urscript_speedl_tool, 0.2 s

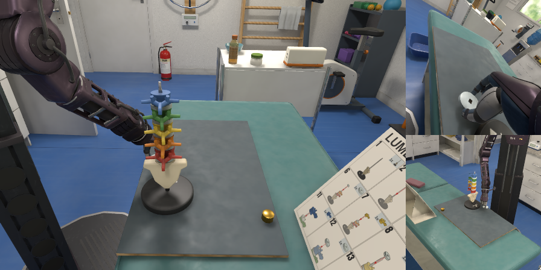R -133 477 631, -3 100 4, 73 0 68, 18, tips 12 18 105, 13 61 105, 5 38 53, -8 34 49, -18 34 44. Base. Camera 525, 1 53 85, 100 -2 0

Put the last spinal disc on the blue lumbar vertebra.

speedl(in_tool([0.054, 0.053, -0.195, 0.03, -0.02, -0.25]), a=5)
rq_move(244)
set_thumb([0.001, 0.010, -0.005])
set_index([0.000, -0.012, -0.005])
set_middle([0.000, 0.000, 0.000])
set_ring([0.000, 0.000, 0.000])
set_little([-0.001, 0.005, -0.006])
set_base([0.000, 0.000, 0.00])
